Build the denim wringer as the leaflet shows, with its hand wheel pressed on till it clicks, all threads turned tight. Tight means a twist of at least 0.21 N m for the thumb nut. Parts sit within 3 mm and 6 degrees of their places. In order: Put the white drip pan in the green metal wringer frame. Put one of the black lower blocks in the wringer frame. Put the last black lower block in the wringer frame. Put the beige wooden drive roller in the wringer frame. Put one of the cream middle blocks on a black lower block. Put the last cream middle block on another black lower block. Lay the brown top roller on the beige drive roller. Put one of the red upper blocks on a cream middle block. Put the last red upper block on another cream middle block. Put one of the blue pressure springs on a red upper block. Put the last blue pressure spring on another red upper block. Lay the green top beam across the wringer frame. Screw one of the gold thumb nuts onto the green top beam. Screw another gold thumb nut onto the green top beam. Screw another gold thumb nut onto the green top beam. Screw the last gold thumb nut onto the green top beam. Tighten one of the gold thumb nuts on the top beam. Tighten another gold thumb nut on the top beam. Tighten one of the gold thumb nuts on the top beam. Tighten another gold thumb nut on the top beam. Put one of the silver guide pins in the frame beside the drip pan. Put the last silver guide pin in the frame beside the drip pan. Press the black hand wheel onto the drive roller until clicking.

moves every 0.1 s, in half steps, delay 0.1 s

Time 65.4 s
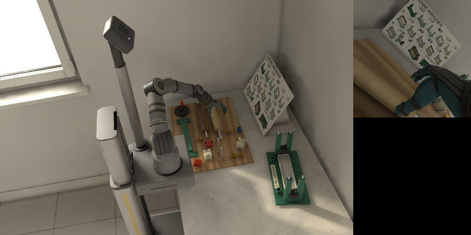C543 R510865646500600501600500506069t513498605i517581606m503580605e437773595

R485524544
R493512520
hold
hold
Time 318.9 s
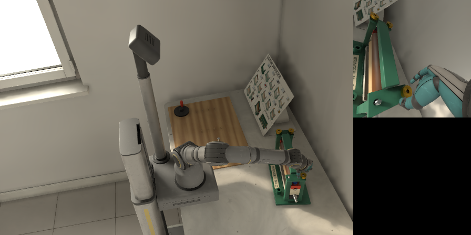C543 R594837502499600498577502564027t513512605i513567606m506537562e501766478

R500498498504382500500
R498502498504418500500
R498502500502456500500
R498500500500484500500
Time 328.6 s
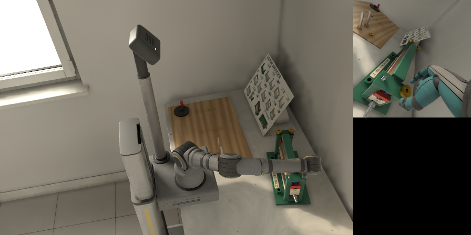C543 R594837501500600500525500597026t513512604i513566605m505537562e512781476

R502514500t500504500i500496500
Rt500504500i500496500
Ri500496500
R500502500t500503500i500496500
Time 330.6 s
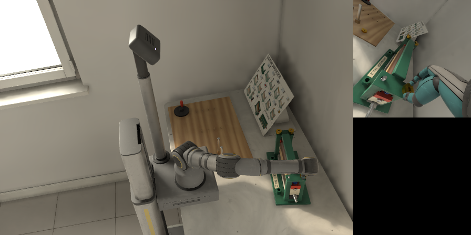C543 R594839501500600500534500594009t512524604i513555605m505537555e511780475

R502500500500530500500
R500498500500542500500
R502498500500546500500
R502498500500548500500
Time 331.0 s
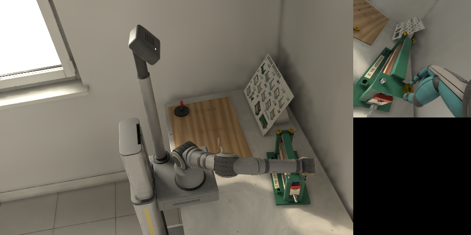C543 R594839501500600500545500589009t510524604i513555605m505537553e508778474

R504498500500548500500t512539478m500501499
R504498498498548500500
R504498498500548500500
R504498498500550500500
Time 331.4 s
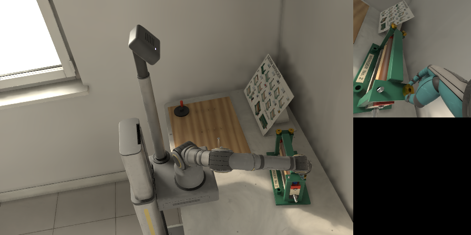C543 R594839502500600500566500575009t505524603i514554605m505538553e504771475

R504498496500548500500t517539477i507463476
R504498496498540500500
R502498496498530498500
R502498496498524498500t519540476i507464477
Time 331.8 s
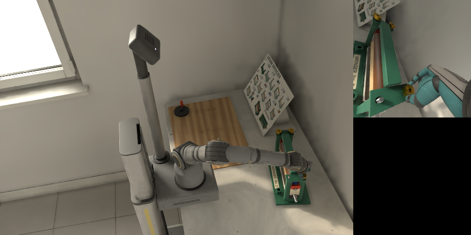C543 R594839502500600500582500557009t504524603i515553605m505538552e501765479

R502498494500520500500
R502498494500518500500
R500500500500496500500
Rt521541476
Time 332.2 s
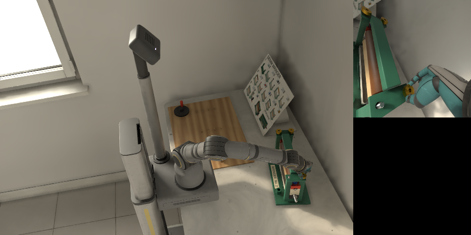C543 R594839502500600500588500548009t504524603i515553605m505538552e500762482

hold
hold
Rt521541475i507464478
R502500496500506500500
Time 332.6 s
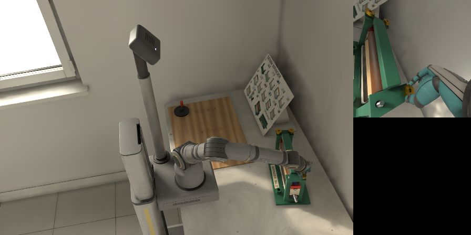C543 R594839502500600500585500552009t505524603i514553605m505538552e501763481

R502500492500514500500
R502500490500522500500
R502500492498526500500
R500500500500496500500
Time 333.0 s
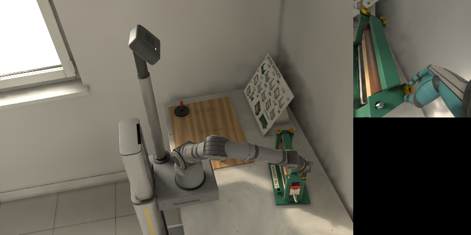C543 R594839502500600500588500547010t508524604i514554605m505538552e500762482

hold
hold
hold
hold
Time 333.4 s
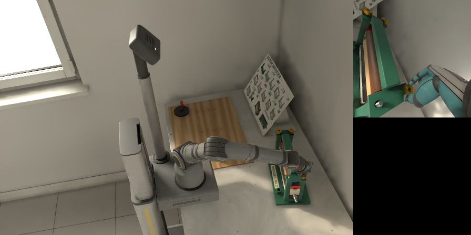C543 R594839502500600500587500550010t509523604i514554605m505538552e500763482

R500498502t514530487i504473487
Rt504507498i501493498
R500496500t500499500i500501500
R500494500t500499500i500501500
R500490500t501499500i500502500
R500486500t501499500i500502500
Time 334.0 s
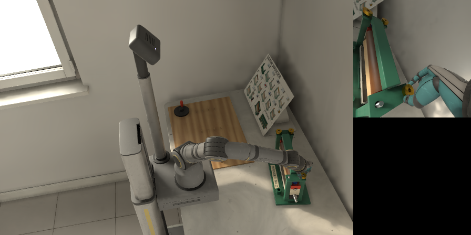C543 R594839502500600500587500550014t508521604i514556605m505538552e500763482

R500476500t502493500i500507500m500499502
R498464502t503487500i499513500m500499505
R488458510500494500500t503486500i499515500m500500506
R469454525500486500500t503491500i499510500m500500505
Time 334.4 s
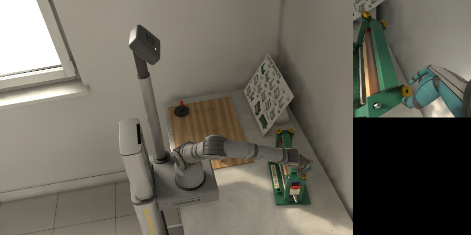C543 R594836502500600500587500550023t510515604i514563605m505537554e499761482

R445454551500476500500i499504500m500500505
R422454576500470500500
R410466602500464500500m500500503
R405486618500462502500
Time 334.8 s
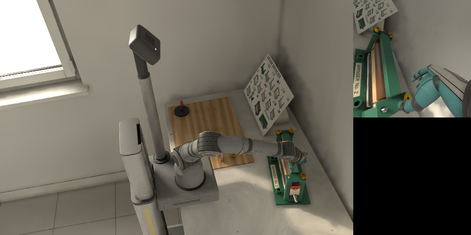C543 R587828508501600500581500558036t513506604i513573605m505537561e493757484

R411518628500462502500
R419546630500462502500t500501500
R429574626502466502500
R437592621502468502500
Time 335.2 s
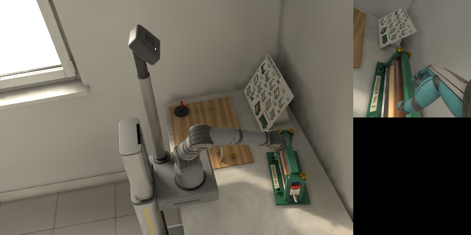C543 R573829528501600499568500573036t513506604i513573605m505537562e487752488

R443606613502472500500
R445614605500474500500
R448622599500476500500
R450624593500478500500
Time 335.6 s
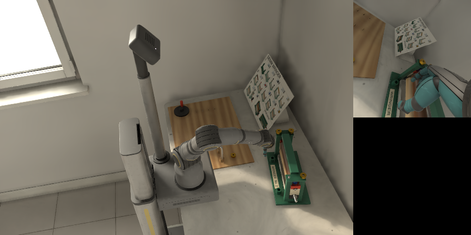C543 R563845547500600500555500584036t513506604i513573605m505537562e495755489

R452624585500480500500
R456616573500482500500
R465598557500484500500
R473576541500488500500
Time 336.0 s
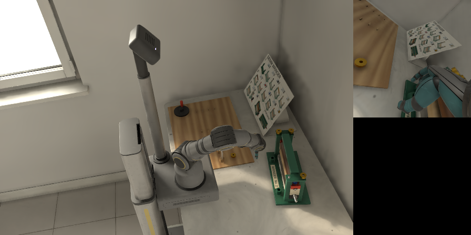C543 R556864561500600500544500590036t513506604i513573605m505537562e510762494

R485546524
hold
hold
hold
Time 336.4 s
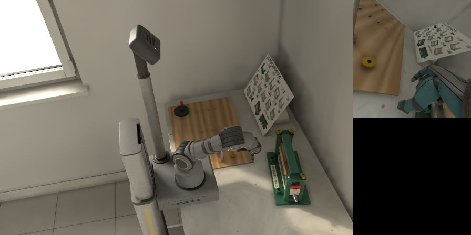C543 R552874566500600500540500592036t513506604i513573605m505537562e517768498

hold
B496502500
B485507500
B471515501
B459521502
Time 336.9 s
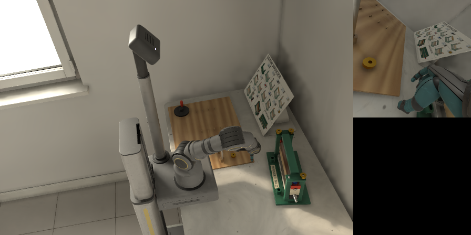C543 R551875567500600500540500592036t513506604i513573605m505537562e515768499

B453524502
B456522501
B465518501
B480510501
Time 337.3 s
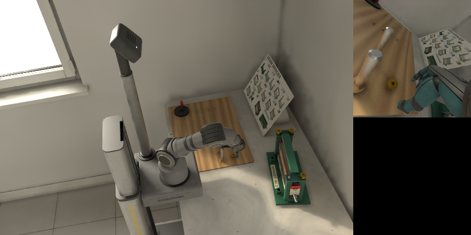C543 R531874574500600500539500592036t513506604i513573605m505537562e497768506

hold
hold
hold
hold
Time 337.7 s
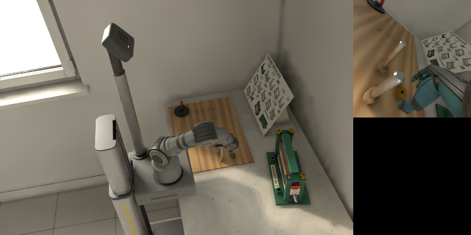C543 R526875576500600500539500592036t513506604i513573605m505537562e492768508

hold
hold
R500502500t500501500
R500514500t500506500i500495500
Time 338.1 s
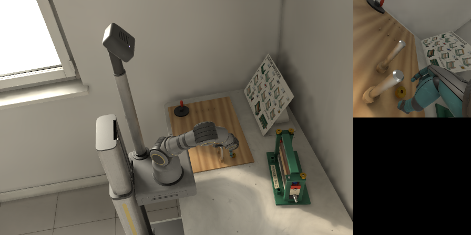C543 R526874576500600500539500592036t513506604i513573605m505537562e492768508

R500528502
R500534502t500505500
R500534502500498500500t500504500i500495500
R500528500t500504500i500495500
